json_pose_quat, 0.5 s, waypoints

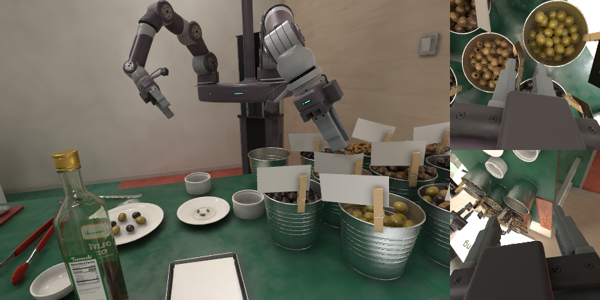R 456 -45 270, -3 73 -68, -61 -55 -57, 72. L 527 572 233, -18 46 -87, 98 7 -17, 26. Camera 1052 690 376, -75 -60 -29, -61 79 -7
{"right": {"position": [0.456, -0.045, 0.270], "rotation": [0.374, -0.870, 0.290, 0.139], "gripper": 0.072}, "left": {"position": [0.527, 0.572, 0.233], "rotation": [0.232, -0.674, -0.694, -0.103], "gripper": 0.026}}

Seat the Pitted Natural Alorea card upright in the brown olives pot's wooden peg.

{"left": {"position": [0.518, 0.614, 0.226], "rotation": [0.216, -0.668, -0.702, -0.121], "gripper": 0.006}}
